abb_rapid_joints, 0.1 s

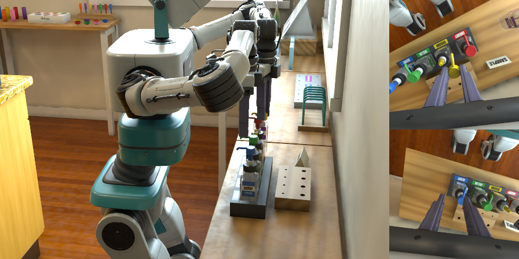R joints 113 44 -84 127 -63 97 82, 310 -147 268, 0 1 -100, -5 100 1, 40. L joints 110 26 -91 112 109 -91 64, 363 61 232, 0 0 -100, 37 93 0, 25. Torso joints 360. Base. Camera 350 -1473 815, -12 92 -38, 99 12 -2
T_ROB_R: MoveAbsJ [113.1,44.3,-83.8,126.7,-63.4,96.9,82.5], vmax, fine, tool0;
T_ROB_R: g_MoveTo 39.7;
T_ROB_L: MoveAbsJ [109.5,25.7,-90.7,111.7,108.9,-90.9,64.5], vmax, fine, tool0;
T_ROB_L: g_MoveTo 24.9;
Set_torso [360.2];
Set_base [0.0,0.0,0.0];

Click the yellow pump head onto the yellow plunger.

T_ROB_R: MoveAbsJ [112.8,51.5,-83.0,129.2,-62.8,99.8,78.1], vmax, fine, tool0;
T_ROB_L: MoveAbsJ [110.9,22.3,-91.1,112.0,111.0,-89.0,83.4], vmax, fine, tool0;
T_ROB_L: g_MoveTo 15.9;
